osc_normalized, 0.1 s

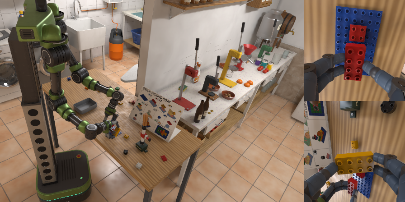R 406 -357 139, 59 30 -75, -60 -45 -66, 57, tips 0 -36 145, 12 38 146, -12 38 146. L 402 -184 69, -1 -2 -100, -90 -43 1, 25, tips 0 21 145, 12 -21 145, -12 -21 145. Base. Camera 133 -1497 1259, 34 74 -58, 93 -33 12

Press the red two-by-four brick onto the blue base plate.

[-0.011, -0.033, 0.005, -0.013, -0.012, -0.023, 0.33, 0.000, 0.000, 0.000, 0.000, 0.000, 0.000, 0.000, 0.000, 0.000, 0.005, 0.003, -0.004, 0.000, 0.000, 0.000, 0.84, 0.000, 0.000, 0.000, 0.000, 0.000, 0.000, 0.000, 0.000, 0.000, 0.000, 0.000, 0.000]
